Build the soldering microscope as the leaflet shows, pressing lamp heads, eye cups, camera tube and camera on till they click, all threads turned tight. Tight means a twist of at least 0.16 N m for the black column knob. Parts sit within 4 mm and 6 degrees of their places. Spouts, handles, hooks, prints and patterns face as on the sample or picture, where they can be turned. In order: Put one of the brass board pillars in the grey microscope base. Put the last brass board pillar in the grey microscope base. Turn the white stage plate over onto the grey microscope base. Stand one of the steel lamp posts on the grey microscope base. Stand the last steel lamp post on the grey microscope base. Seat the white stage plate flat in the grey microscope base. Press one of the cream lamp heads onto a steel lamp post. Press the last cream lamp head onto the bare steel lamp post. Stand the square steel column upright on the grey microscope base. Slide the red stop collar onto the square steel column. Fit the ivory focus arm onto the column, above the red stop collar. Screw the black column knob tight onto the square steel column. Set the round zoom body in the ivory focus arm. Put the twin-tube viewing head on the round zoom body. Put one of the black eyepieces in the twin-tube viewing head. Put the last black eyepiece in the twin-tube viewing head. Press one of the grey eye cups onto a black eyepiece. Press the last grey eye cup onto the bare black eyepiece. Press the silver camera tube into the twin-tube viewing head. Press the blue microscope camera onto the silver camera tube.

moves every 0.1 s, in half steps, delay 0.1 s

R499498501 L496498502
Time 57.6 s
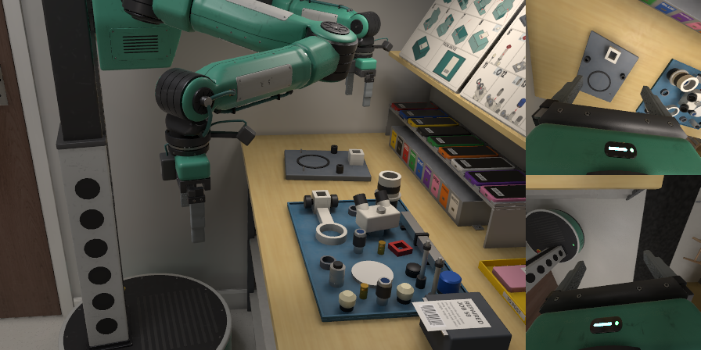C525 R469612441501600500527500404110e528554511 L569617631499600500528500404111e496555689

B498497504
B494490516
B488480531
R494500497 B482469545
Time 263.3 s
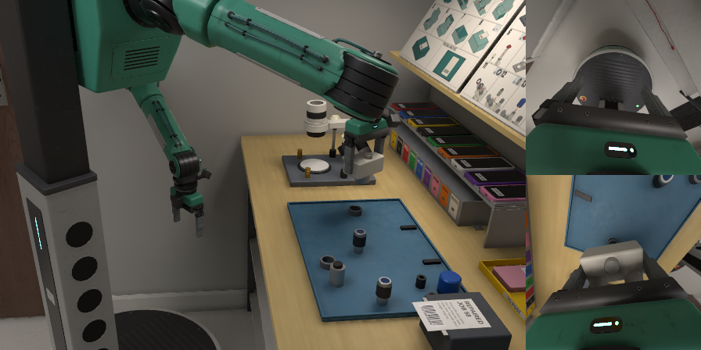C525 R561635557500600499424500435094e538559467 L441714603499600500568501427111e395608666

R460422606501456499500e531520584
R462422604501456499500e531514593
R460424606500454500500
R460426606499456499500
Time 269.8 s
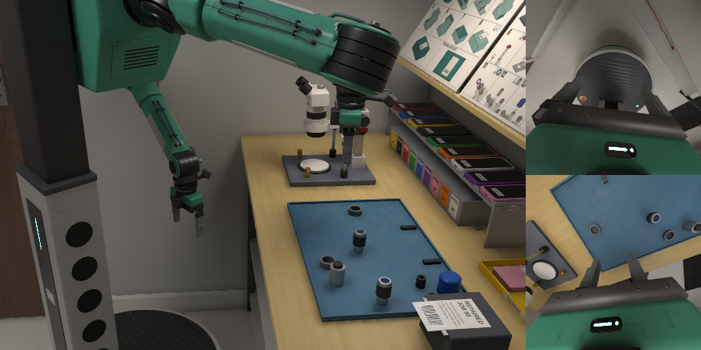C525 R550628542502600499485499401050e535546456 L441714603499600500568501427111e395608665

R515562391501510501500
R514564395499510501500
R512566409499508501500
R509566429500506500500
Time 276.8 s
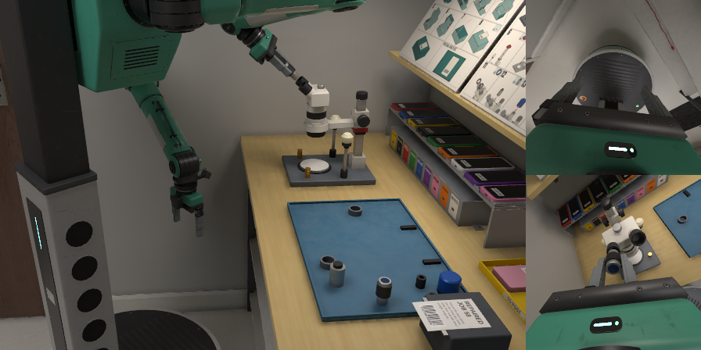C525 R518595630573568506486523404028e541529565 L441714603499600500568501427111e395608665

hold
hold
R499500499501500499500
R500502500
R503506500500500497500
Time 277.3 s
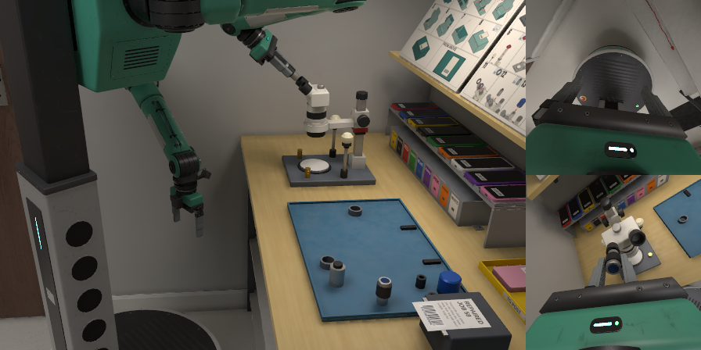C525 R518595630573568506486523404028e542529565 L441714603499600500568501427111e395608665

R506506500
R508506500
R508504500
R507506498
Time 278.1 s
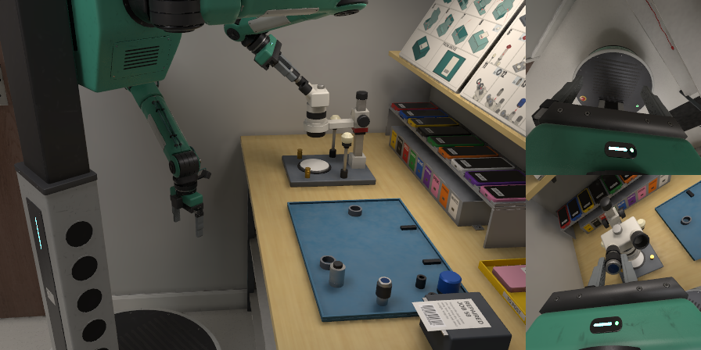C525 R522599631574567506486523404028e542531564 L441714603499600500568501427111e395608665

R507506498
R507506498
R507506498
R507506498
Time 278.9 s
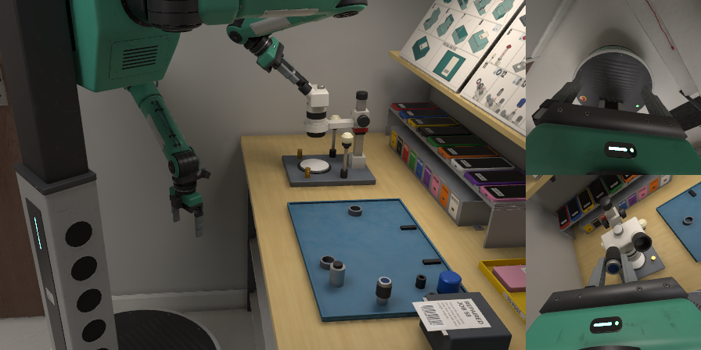C525 R523600631574567506486523404028e543532563 L440714603500600500568500427111e395608665

hold
hold
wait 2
R499498499
hold
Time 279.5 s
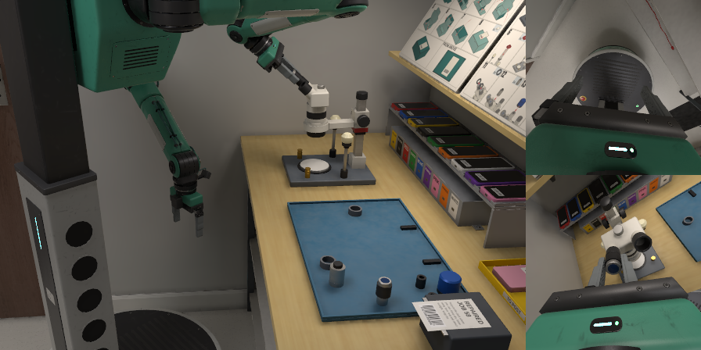C525 R524600631574567506486523404028e543532563 L441714603499600500568501427111e395608665

hold
hold
R500498497500500500513
hold
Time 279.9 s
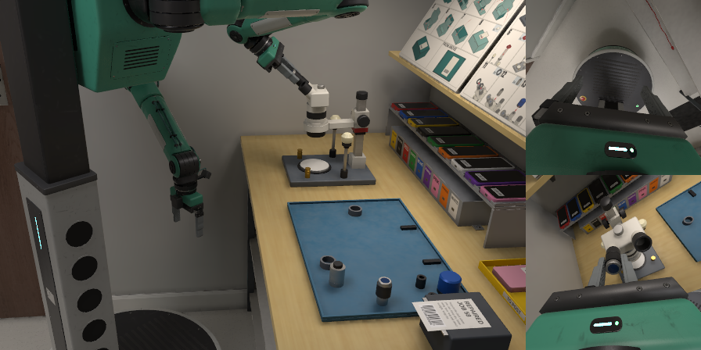C525 R524600631574567506486523404028e543532563 L441714603499600500568501427111e395608665

R497498497
R486488498
R469476495500500500509
R460464487
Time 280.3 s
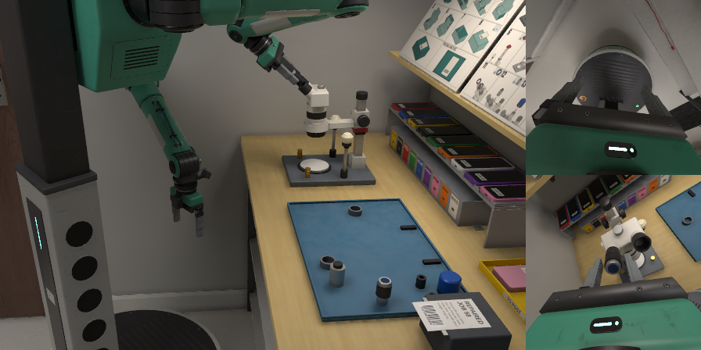C525 R523599631574567506486523404041e542532564 L441714603499600500568501427111e395608665

R458460477501500501500
R476474447500500503500e514490477
R498494415499500507500e530492443 Le503496497
R515512391499500513500e544504410
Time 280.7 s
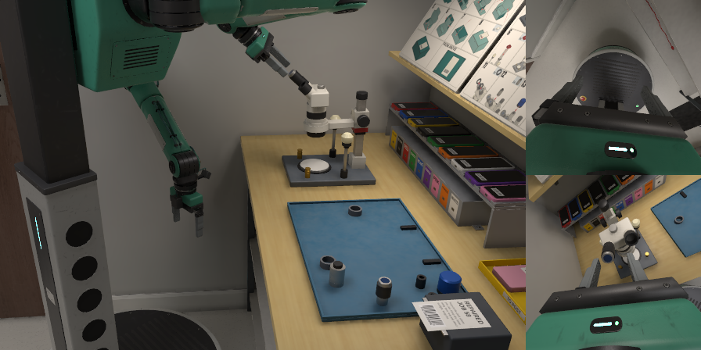C525 R515593625573568506486523404050e543530563 L441714603499600500568500427111e395607665

R525524378499502516500e548512383
R531532375499502518500e542512366
R531534378498500520500e533506355
R531536378496500518500e524504344
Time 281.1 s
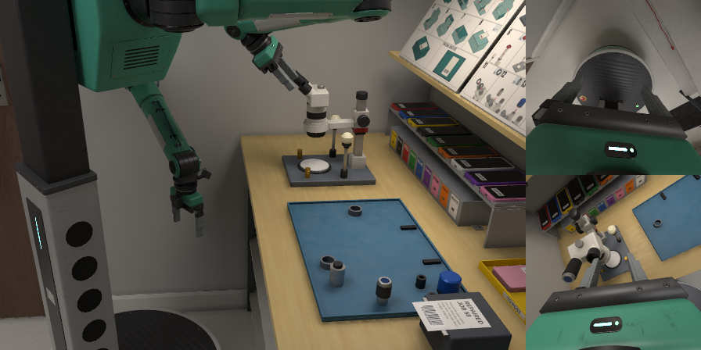C525 R520597600565576506483521404050e552531539 L441714603499600500568501427111e395608665

R532536379498500517500e507506339
R534538377498500517500e492508325
R532540379498500517500e477506318
R534540380498502517500e457504321
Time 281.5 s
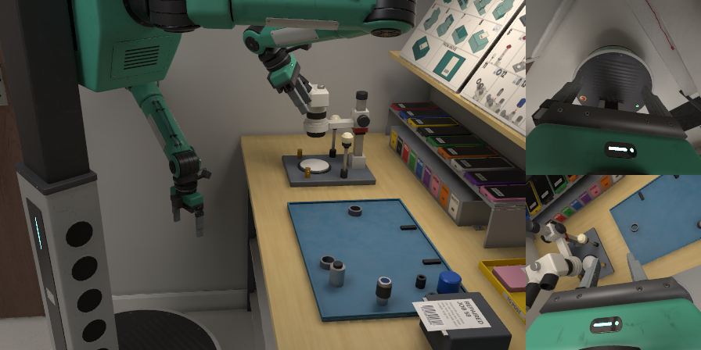C525 R528606573553584505481517403050e554532502 L441714603499600500568501427111e395607665

R534538380498502520500e434502322
R532538382498500520500
R532540382498500517500
R532542379498500517500
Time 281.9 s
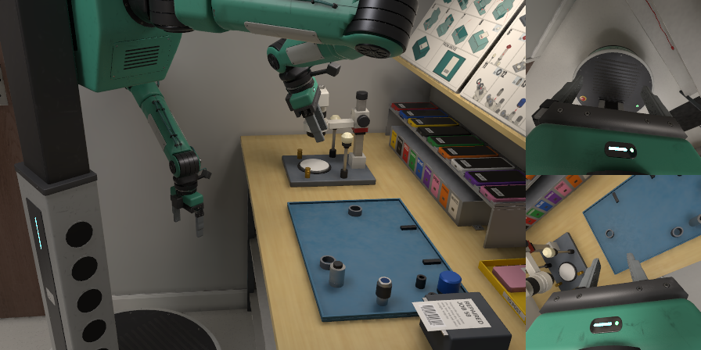C525 R535615548541591503479513403050e541533463 L441714603499600500568501427111e395607665

R534540380498500517500
R534538383498502517500e394502405
R534540383499502518500
R532540385499500518500
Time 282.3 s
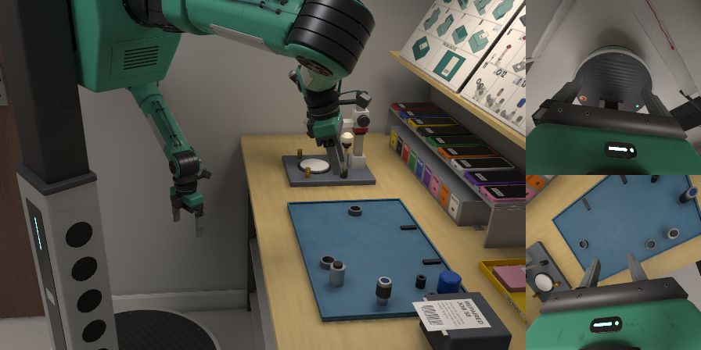C525 R543624521528596502477509403050e517533436 L441714603499600500568501427111e395608665

R532540382496498518500
R532540382496500518500e451496473
R534542383498500517500
R531544386498500517500
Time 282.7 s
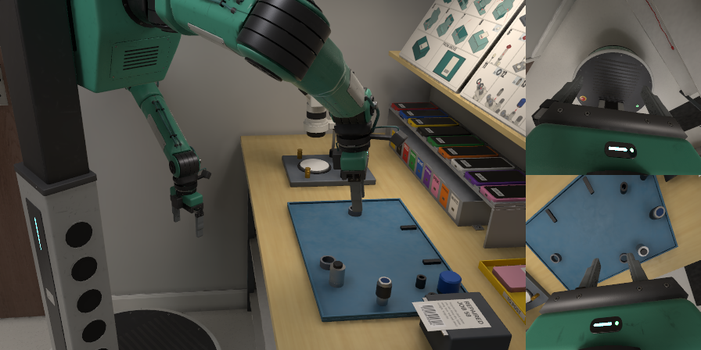C525 R551634496514599501476504403050e502532426 L441714603499600500568501427111e395608666

R531546386498500517500
R528548400499500513500e513500504
R522552416499500510500e526502511
R513550449e540498522
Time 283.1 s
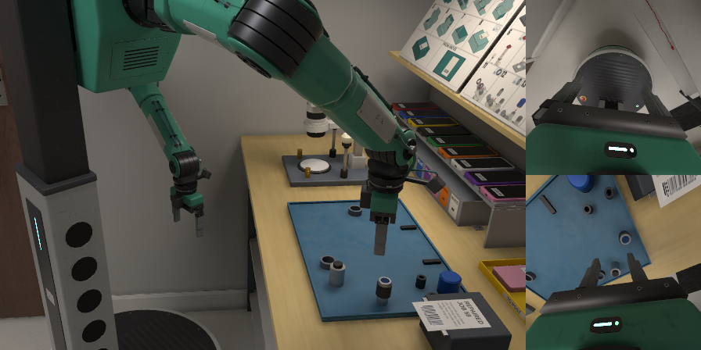C525 R558645472502600500476501403050e501531426 L441714603499600500568501427111e395608666

R504546479e545496529
R498530496e533498523
hold
hold
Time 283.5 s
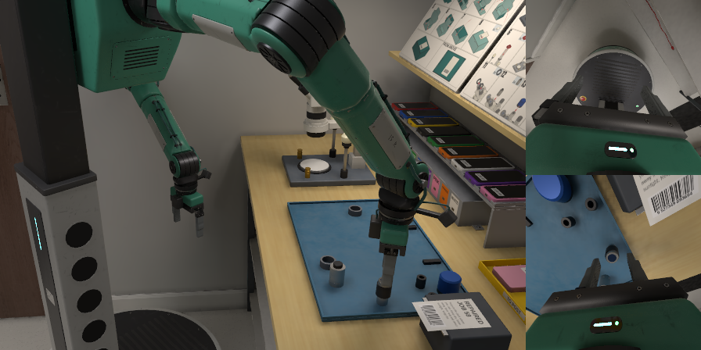C525 R561655464500600500476500403050e508530430 L441714603499600500568501427111e395607665

hold
hold
hold
R497498503
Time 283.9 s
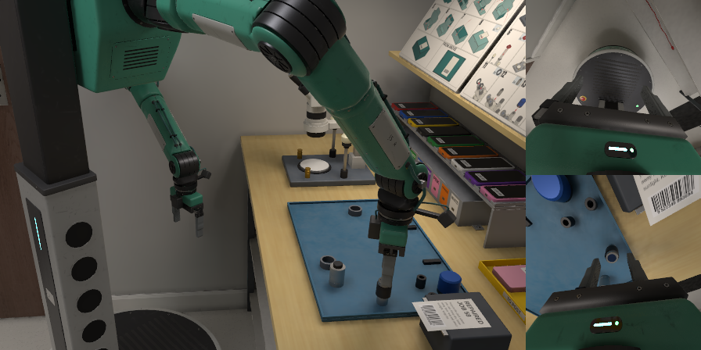C525 R560655464500600500476500403050e508530430 L441714603499600500568501427111e395608666

R497496506
hold
hold
R496510499
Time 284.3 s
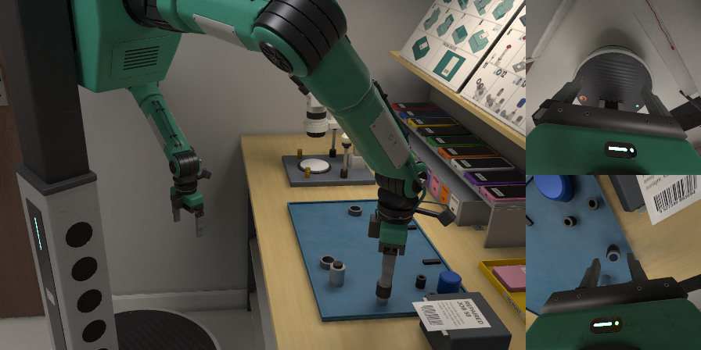C525 R560654465500600500476500403050e508530430 L441714603499600500568501427111e395608666

R496524499e530496520 Le503500500
R497532500e540500530
R497536500e538506527
R497530500e530510523
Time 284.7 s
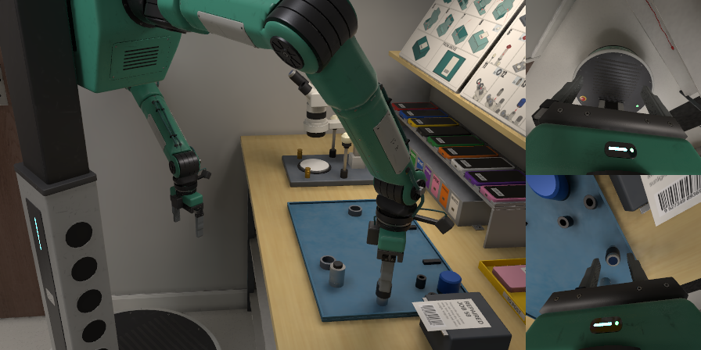C525 R560659465500600499476499403050e513530434 L441714603499600500568501427111e396607666

R496522499e523508519
R496512499e514506511
R497502500e506504506
Re504500501
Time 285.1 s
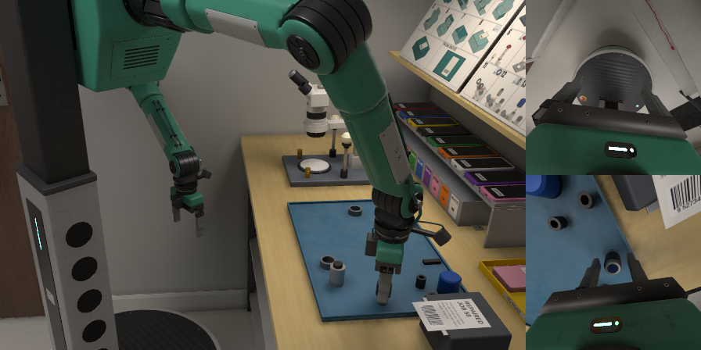C525 R560665465500600500476499403050e518531437 L441714603499600500568501427111e396607665

R499496501500498500460
R499498501500498500460
R497498500500500500460
R496498499500500500490
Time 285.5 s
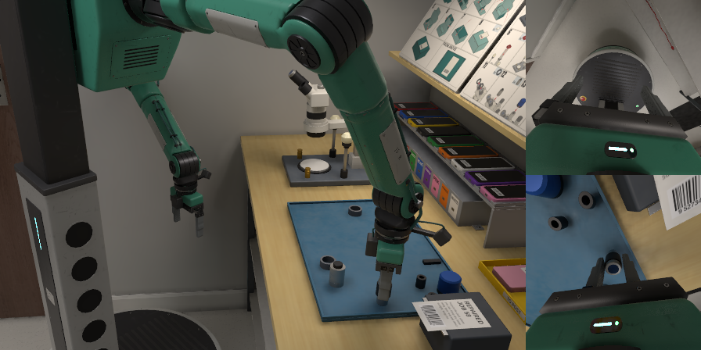C525 R560665465500600500477500403029e518531437 L441714603499600500568501427111e396607665

R497498500500500500490
R497498500500500500490
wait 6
R496498499
hold
hold
hold
R497476500
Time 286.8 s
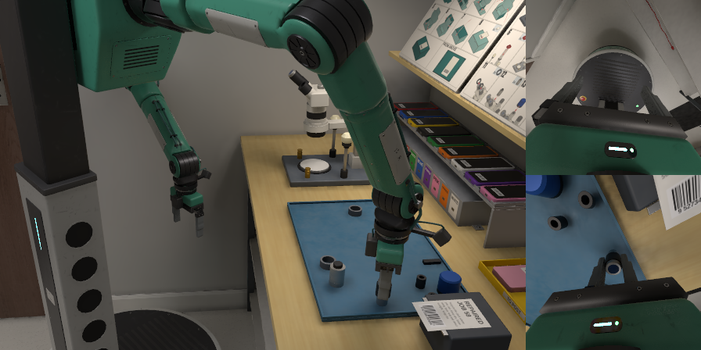C525 R560665465500600500477500403028e518531437 L441714603499600500568501427111e396607665

R497452506
R498438531500500497500
R497432561500498492500
R494432591501496487500
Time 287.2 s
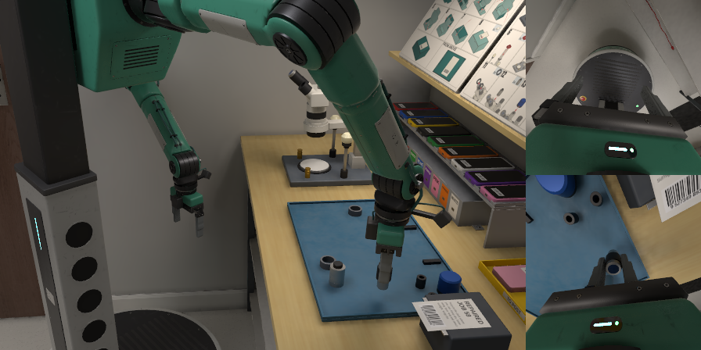C525 R560655469501600500477500403028e513528433 L441714603499600500568501427111e396607665

R486436608501494484500
R480440614501494482500
R475442614502494480500
R472442614502494480500
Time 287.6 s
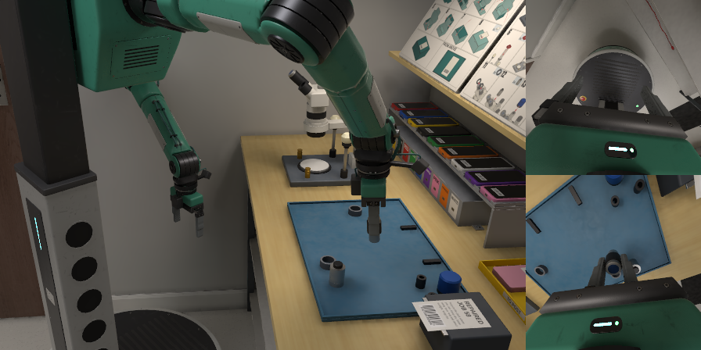C525 R557641493514599500481503402028e511527432 L441714603499600500568501427111e396607665

R471442615499494480500
R468444615499494480500
R466444614501494482500
R465444616501494482500
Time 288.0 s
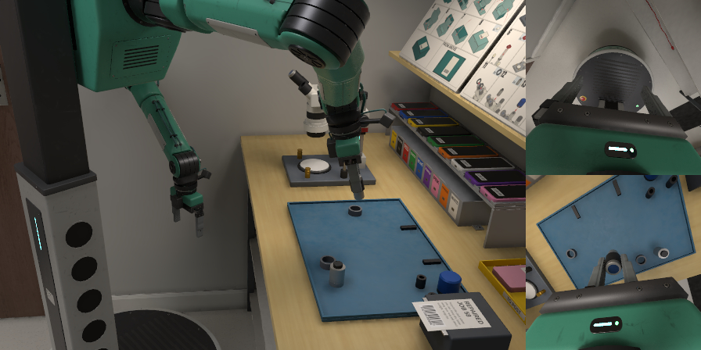C525 R551629518528596501486506401028e517529436 L441714603499600500568501427111e396607665

R461444614499496480500
R459444613499496480500
R459444613499494480500
R458446614499494480500e584526624
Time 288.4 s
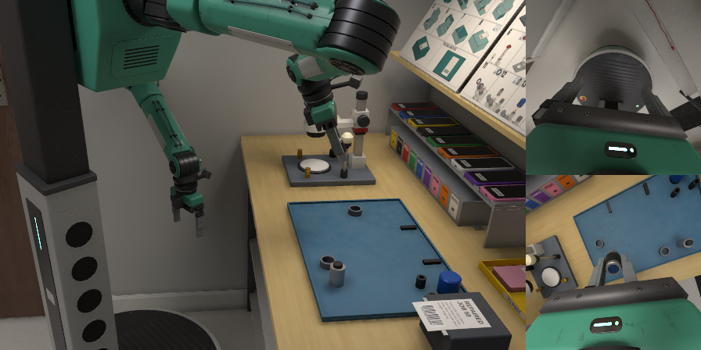C525 R543617542542591502491507401028e532536452 L441714603499600500568501427111e396607665

R456446613499494480500e579518649
R456444613499494480500
R452446612498494482500
R451450610498496482500e537514676
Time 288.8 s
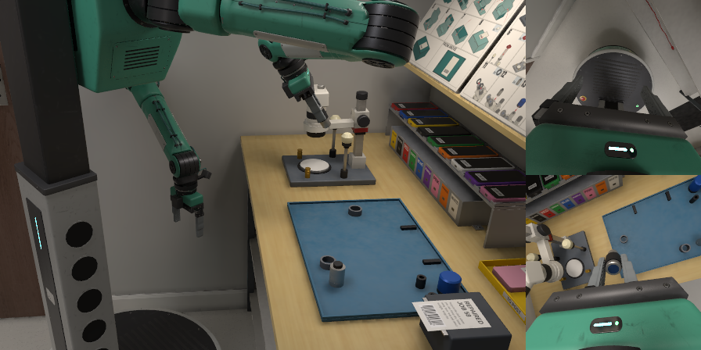C525 R534606567554584504496508400028e549541482 L441714603499600500568501427111e396608666

R449450612499496480500e522498683
R448450613499494480500e505462689
R445452613497494480500e490418694
R446458612498494482500e463390691
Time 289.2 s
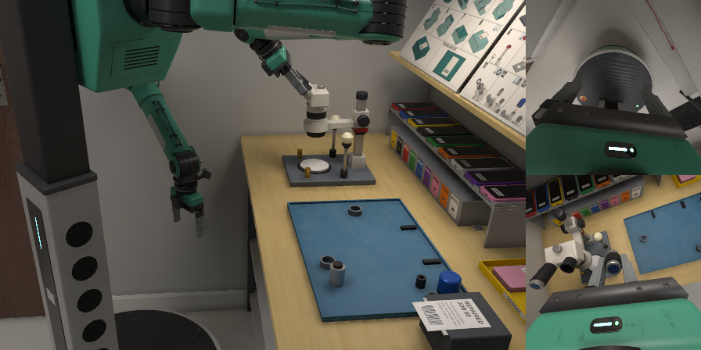C525 R524595591566575505501506400028e555539522 L441714603499600500568501427111e396607665

R449466606498496484500e446386667
R466486586498498490500e447412620
R487508560500498494500e458456573
R511522529
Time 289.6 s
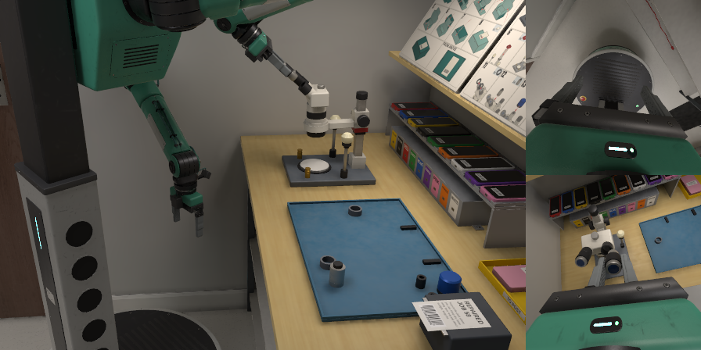C525 R515590612573568505503504400028e545517557 L441714603500600500568500427111e396607665

R526526508
R520516499
R506506497
hold
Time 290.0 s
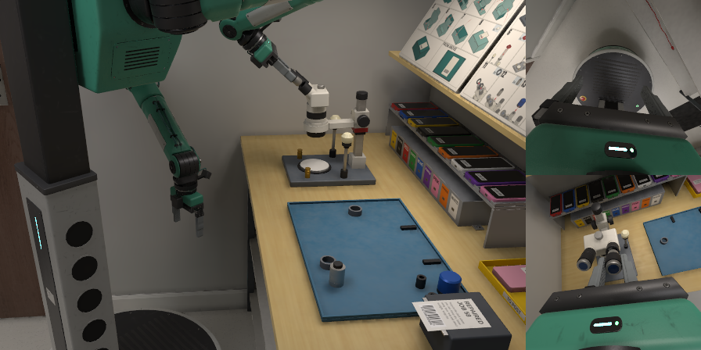C525 R519595615573568506504505400028e543517560 L441714603499600500568501427111e396608666

hold
R499498499
R501500501499502499500
R504504501
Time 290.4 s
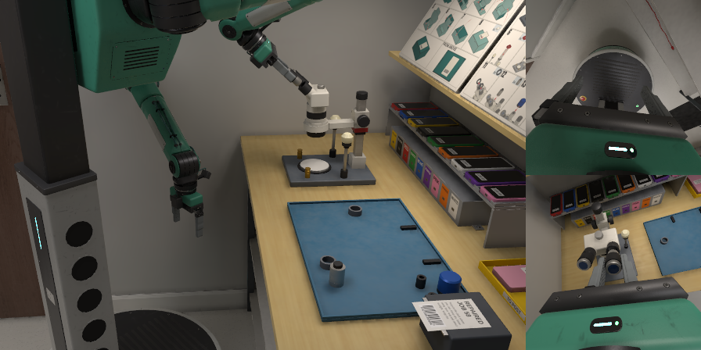C525 R519595615574567506504505400028e544517560 L441714603499600500568501427111e395608666

R504506501497502500500
R506506500
R506506500
R507506498
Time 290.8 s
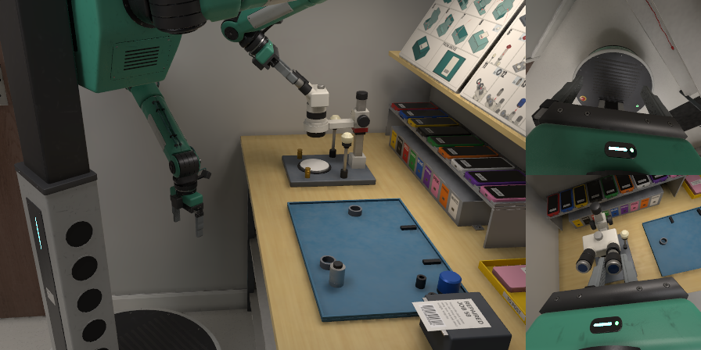C525 R521597616574567504502503400028e543518560 L441714603499600500568501427111e396608666

R507506498
R507506498
R506506500
R506506500
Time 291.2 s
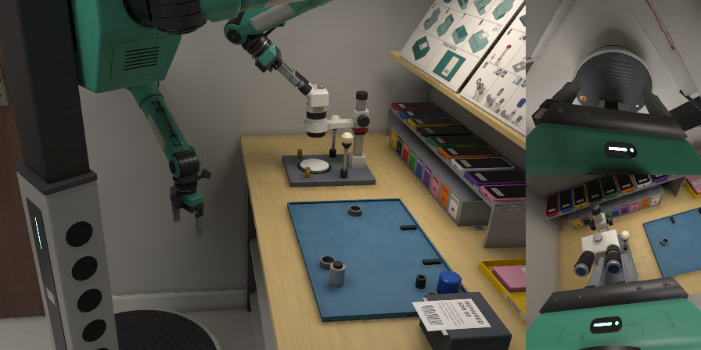C525 R523598616574567504502503400028e544519559 L441714603499600500568501427111e396608666

R507506498
R507506498
R507506498
R506506500
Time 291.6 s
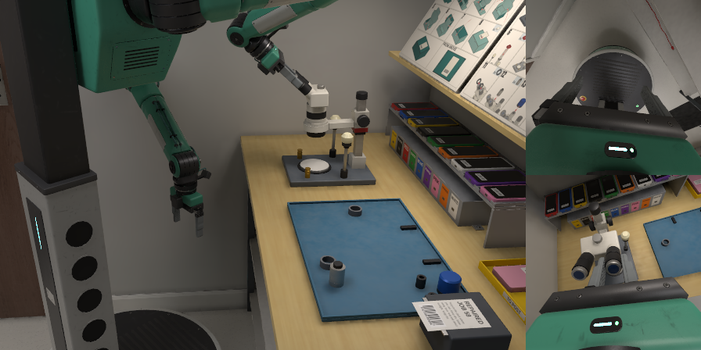C525 R524600616574567504502503400028e545520558 L441714603499600500568501427111e396608666

R506506500e501500499
R508508500
hold
R501500499
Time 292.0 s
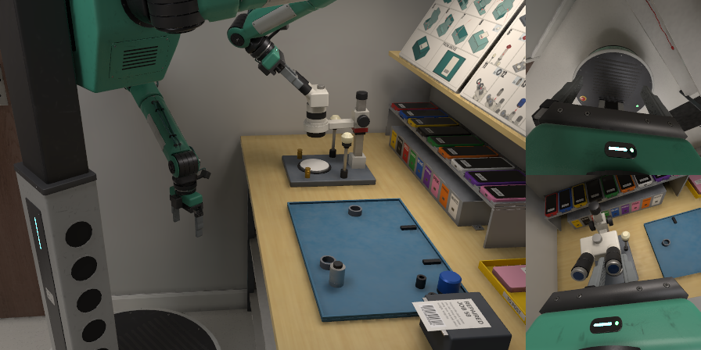C525 R525600616574567504503503400028e545520558 L440714603500600500568501427111e396608666

hold
hold
hold
hold
hold
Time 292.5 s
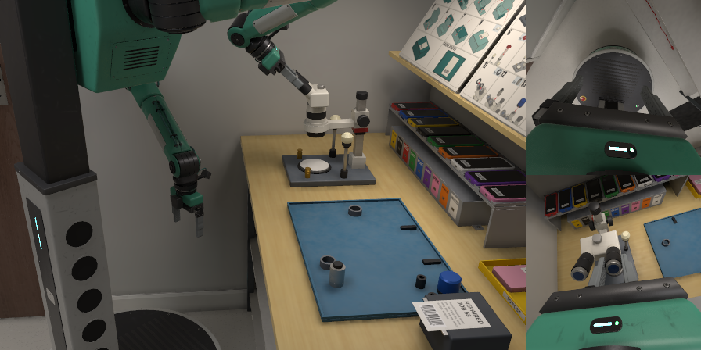C525 R525600616574568504503503400028e545520558 L441714603499600500568501427111e396608666

R499498499
hold
hold
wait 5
R499498499500500500513
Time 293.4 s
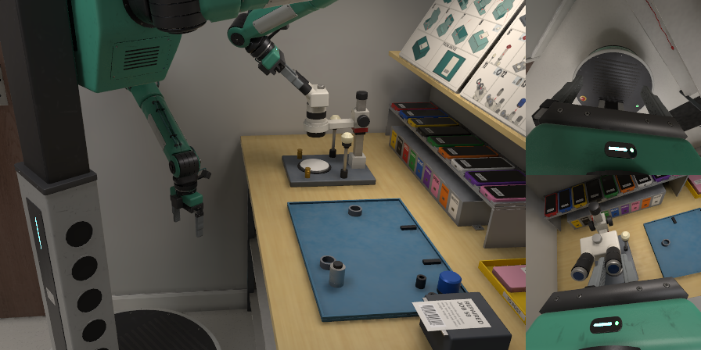C525 R525600616574567504502503400028e545520558 L441714603499600500568501427111e396608666

hold
hold
hold
R494496497
R483484498
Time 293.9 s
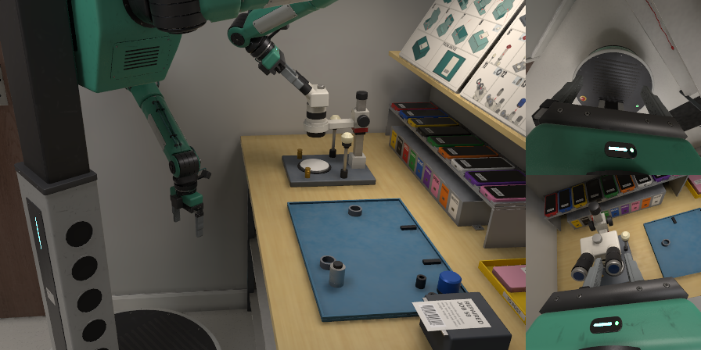C525 R525600616574568504502503400041e545520558 L441714603499600500568501427111e396608666

R469470498500500500515
R460452495501500501500
R462440491503502503500e494470500
R478440479504504507500e504466479
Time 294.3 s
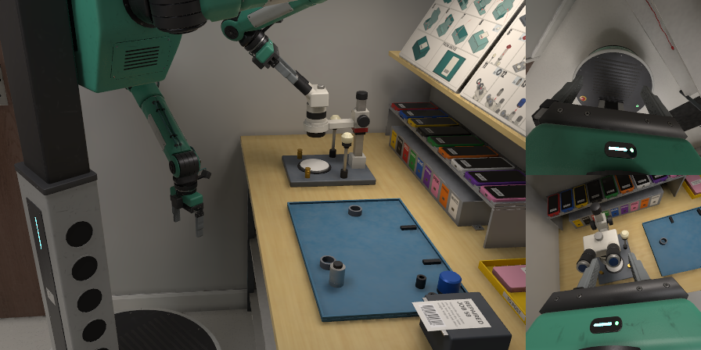C525 R519594616573568504502503400056e544517560 L441714603499600500568501427111e396608666

R496454466505506513500
R521488449506508517500
R539524435506508520500
R550554427506510522500e539534386
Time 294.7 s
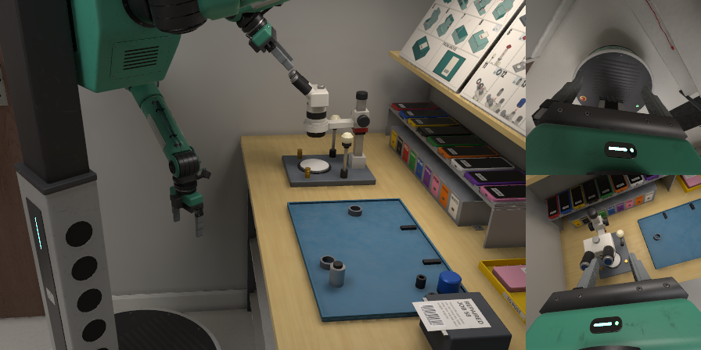C525 R518586609567574504498507400056e547513550 L441714603500600500568500427111e396608666

R557572425508514527500e533542372
R556582426506514528500e525546369
R555586428506514528500e514548372
R553588432506516528500e504546382
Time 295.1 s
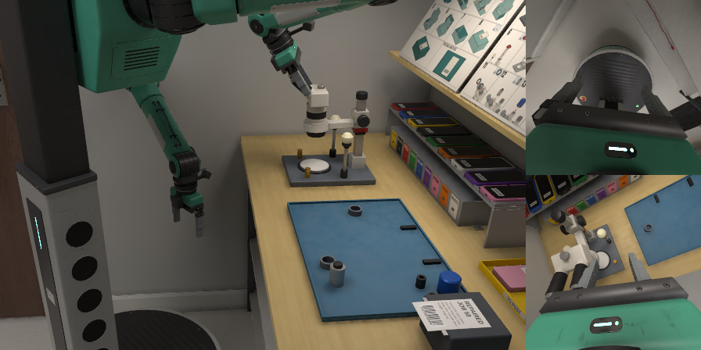C525 R530600593552585502487511401056e554521523 L441714603499600500568501427111e396608666

R552590434506516528500e496542391
R551590435505516527500
R551588438505516527500
R551588438502516527500
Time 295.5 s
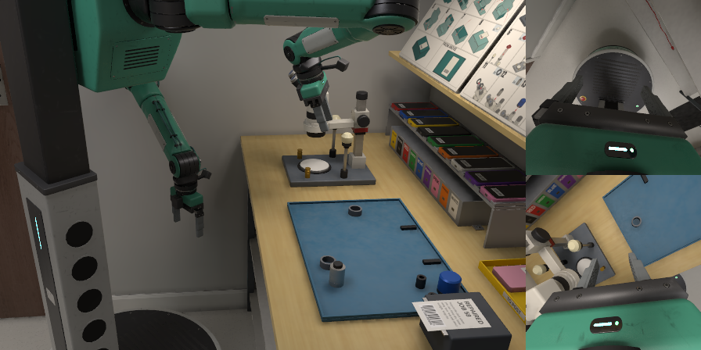C525 R542620579533594501473511404056e554531498 L441714603499600500568501427111e396608665

R548590438502516527500
R546592439502516527500e489524465
R545592441501516525500e494524486
R538590451501514523500e497528497
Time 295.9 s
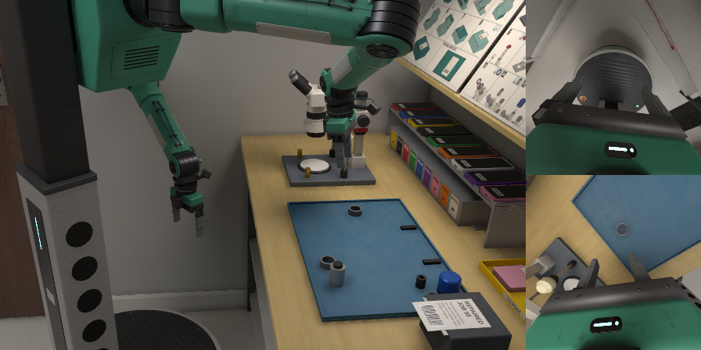C525 R554641565513599500460505409056e551537486 L441714603499600500568501427111e396607665

R527584462500512517500
R515566478500506508500
R503546494
R497520500500500500500
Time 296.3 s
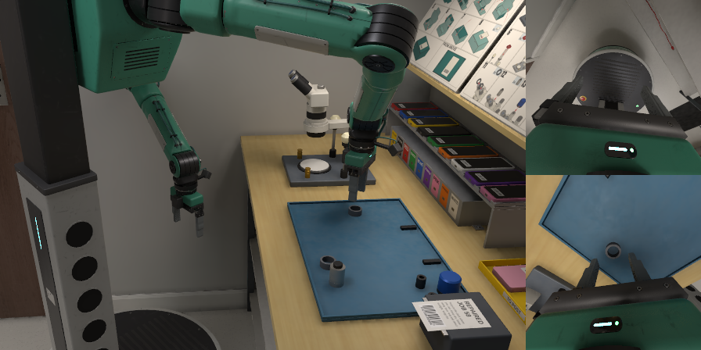C525 R561659557500600500452500412056e550544486 L441714603499600500568501427111e395608666

hold
hold
R497498500
R497502500
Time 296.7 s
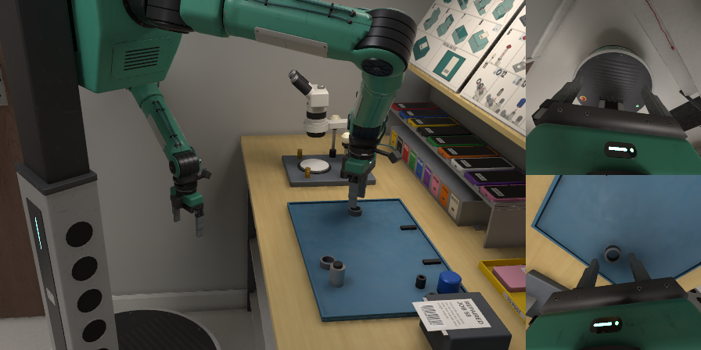C525 R561662557499600500452500412056e550545488 L441714603499600500568501427111e395608666

R496516502
R494530503
R496536502
R497532500
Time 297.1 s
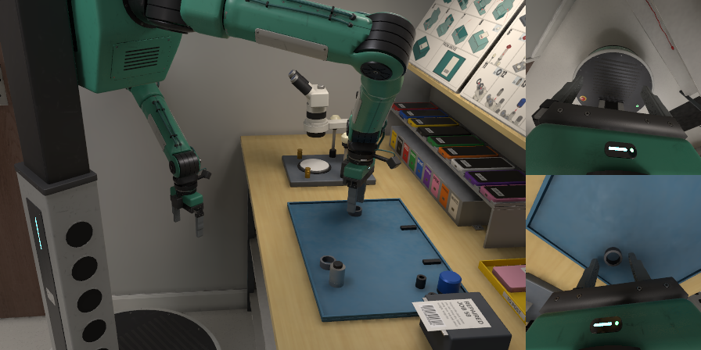C525 R560667557499600500452499412056e550547489 L441714603499600500568501427111e396608666

R497516500e503504517
R497502500e503498511
hold
hold
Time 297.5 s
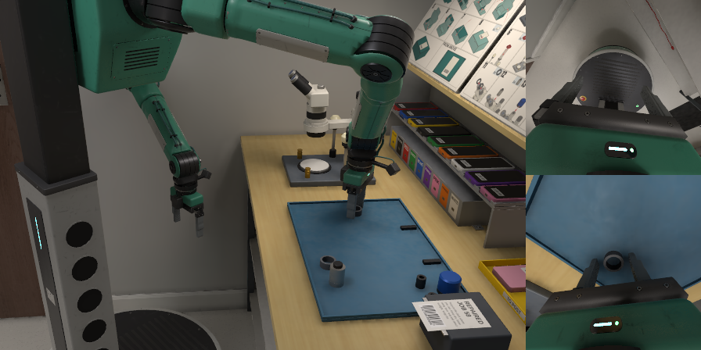C525 R561671557500600500452500412056e551549492 L441714603499600500568501427111e396608666

R497498500500500500460
R497498500500500500460
R497498500500500500460
R497498500499500499490
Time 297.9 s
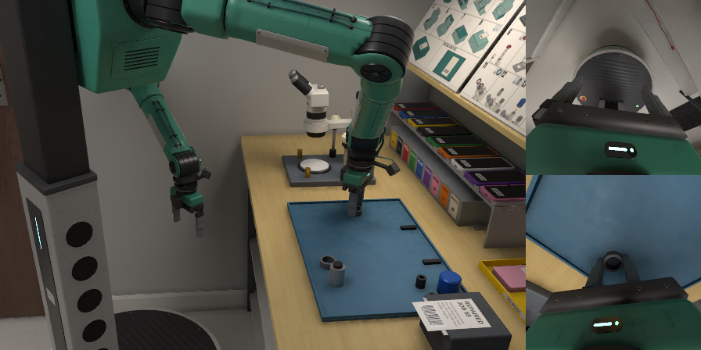C525 R561671557499600500452499412035e551549492 L441714603499600500568501427111e396608666

R497498500499500499490
R497498500500500500490
hold
hold
